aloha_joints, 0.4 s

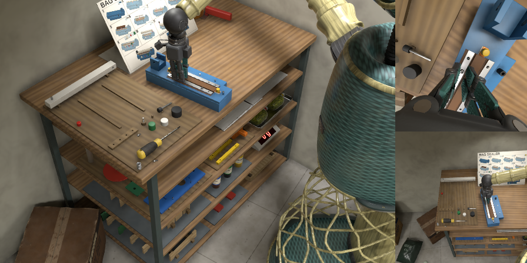R joints 137 58 31 114 -72 -67 -114, 643 -390 83, -4 2 -100, -45 -89 0, 15. Torso joints 578. Base. Camera 601 1130 1276, -1 -71 -70, -100 1 0
[2.393, 1.014, 0.536, 1.988, -1.250, -1.177, -1.994, 0.13, 0.578, 0.000, 0.000, 0.000]

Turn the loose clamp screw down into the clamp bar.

[2.364, 1.030, 0.580, 1.989, -1.293, -1.226, -2.634, 0.13, 0.579, 0.000, 0.000, 0.000]
